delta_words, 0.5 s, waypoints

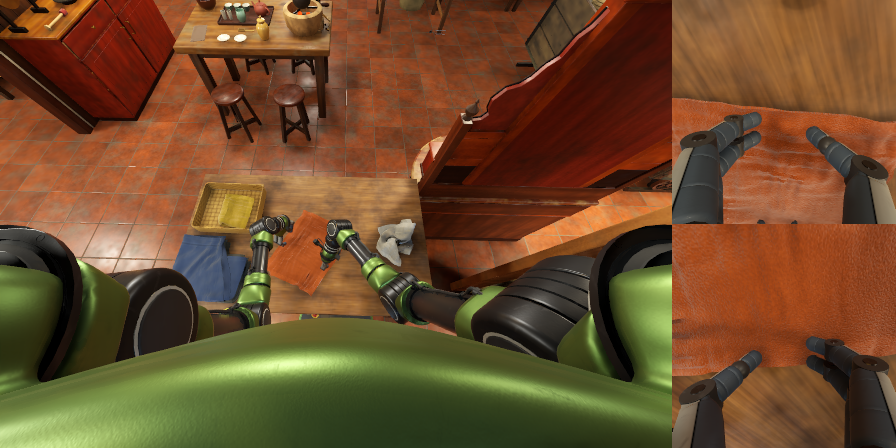R -23 990 266, 1 100 1, 55 -2 84, 48, tips 0 -33 145, 12 32 146, -12 32 147. L -228 969 373, -1 100 -2, 49 2 87, 49, tips 0 33 146, 12 -33 147, -12 -33 147. Base. Head 0 66. Camera 1810, 0 91 41, 100 0 0

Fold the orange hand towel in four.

R down 1 tipaway 0 open 1t500501500i500500500m500500500 L right 2 down 13 near 1 tipaway 0 close 1t500500500i500500500m500500500 B500500500 E501500
